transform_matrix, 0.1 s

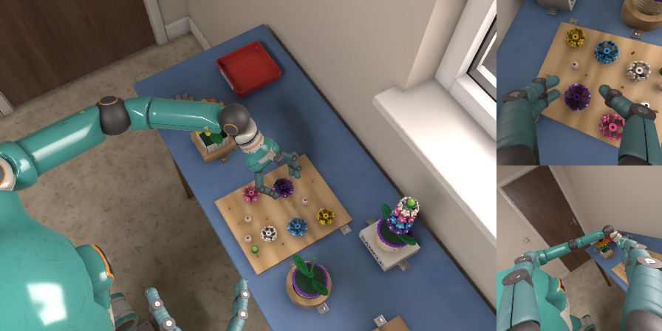R 311 -222 1218, 35 93 -7, 83 -35 -43, 126, tips 0 -75 146, 12 74 147, -12 74 147. L 641 4 851, 23 -52 -82, -96 -24 -12, 58, tips 0 39 145, 12 -37 147, -12 -37 146. Base. Camera 304 -453 2014, 22 42 -88, 83 -55 -5
right matrix: 0.427 0.832 0.355 0.311 -0.097 -0.348 0.932 -0.222 0.899 -0.433 -0.068 1.218; gripper: 0.126; thumb: 0.000 -0.075 0.146; index: 0.012 0.074 0.147; middle: -0.012 0.074 0.147
left matrix: 0.130 -0.964 0.230 0.641 -0.820 -0.235 -0.522 0.004 0.558 -0.120 -0.821 0.851; gripper: 0.058; thumb: 0.000 0.039 0.145; index: 0.012 -0.037 0.147; middle: -0.012 -0.037 0.146
base: 0.000 0.000 0.000

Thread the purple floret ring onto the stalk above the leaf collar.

right matrix: 0.427 0.832 0.354 0.311 -0.097 -0.347 0.933 -0.222 0.899 -0.433 -0.068 1.218
left matrix: 0.133 -0.965 0.227 0.646 -0.815 -0.236 -0.529 0.011 0.564 -0.115 -0.818 0.844; gripper: 0.059
